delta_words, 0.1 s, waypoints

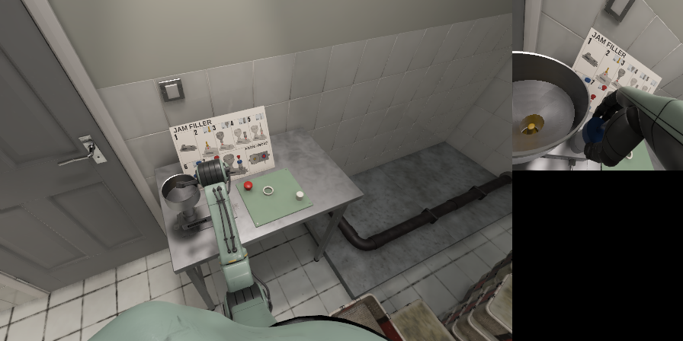R -150 700 538, -2 100 0, -6 0 100, 46, tips 20 22 148, 31 87 150, 7 88 149, -13 52 67. Base. Head 45 48. Camera 853, 0 74 67, 100 0 0

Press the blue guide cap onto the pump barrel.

R near 2 tipnear 1 close 14t503531492i498484497m501484496r500499500 B500500500 E499500
